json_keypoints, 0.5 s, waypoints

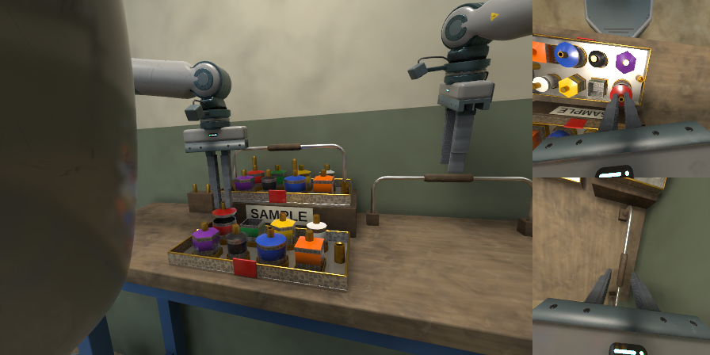R 643 -467 155, 17 -2 -99, 98 -10 17, 46. L 535 24 96, 0 0 -100, -15 99 0, 13. Camera 30 -207 256, 95 24 -20, 23 -97 -6
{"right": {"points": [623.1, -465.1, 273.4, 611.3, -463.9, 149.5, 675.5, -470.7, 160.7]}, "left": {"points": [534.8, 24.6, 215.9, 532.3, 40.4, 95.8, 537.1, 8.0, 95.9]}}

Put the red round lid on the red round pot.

{"right": {"points": [622.9, -463.6, 273.9, 611.0, -462.4, 150.1, 675.2, -469.2, 161.2]}, "left": {"points": [535.4, 25.5, 215.0, 533.8, 35.5, 95.0, 536.8, 15.4, 95.0]}}
